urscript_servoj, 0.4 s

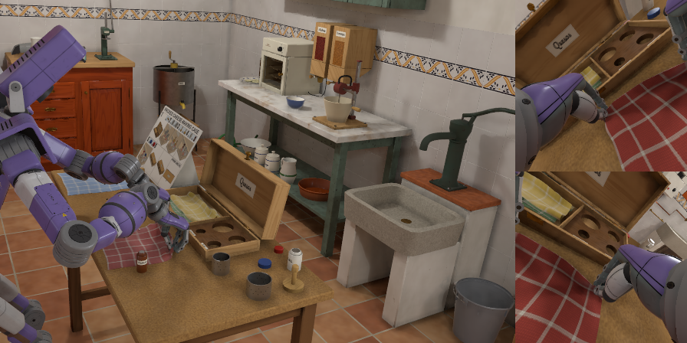R joints 51 58 -32 118 34 -74 49, 501 -276 33, 0 0 -100, 99 -12 0, 0, tips 14 33 123, 21 45 124, 5 45 124, -13 47 122. L joints 77 8 -65 98 17 -90 59, 516 -82 39, 1 0 -100, -99 15 -1, 0, tips 17 -43 124, 22 -55 126, 3 -45 124, -13 -47 122. Torso joints 412. Base. Camera -63 -1680 877, 48 80 -35, 87 -49 8
servoj([0.8822, 1.0041, -0.5612, 2.0574, 0.5870, -1.2916, 0.8623]) # right
rq_move(255) # right
set_thumb([0.014, 0.033, 0.123]) # right
set_index([0.021, 0.045, 0.124]) # right
set_middle([0.005, 0.045, 0.124]) # right
set_ring([-0.013, 0.047, 0.122]) # right
servoj([1.3404, 0.1439, -1.1358, 1.7092, 0.2898, -1.5778, 1.0328]) # left
rq_move(255) # left
set_thumb([0.017, -0.043, 0.124]) # left
set_index([0.022, -0.055, 0.126]) # left
set_middle([0.003, -0.045, 0.124]) # left
set_ring([-0.013, -0.047, 0.122]) # left
set_torso([0.412])
set_base([0.000, 0.000, 0.0000])

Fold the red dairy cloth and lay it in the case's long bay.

servoj([0.9127, 1.0480, -0.5215, 2.1171, 0.6517, -1.2965, 0.8221]) # right
set_thumb([0.018, 0.064, 0.110]) # right
set_index([0.019, 0.029, 0.116]) # right
set_middle([0.005, 0.037, 0.120]) # right
servoj([1.3837, 0.1739, -1.1113, 1.7992, 0.3422, -1.5941, 0.9489]) # left
rq_move(254) # left
set_thumb([0.019, -0.074, 0.107]) # left
set_index([0.019, -0.034, 0.117]) # left
set_middle([0.006, -0.037, 0.119]) # left
set_ring([-0.013, -0.048, 0.122]) # left
set_base([0.000, 0.000, 0.0001])
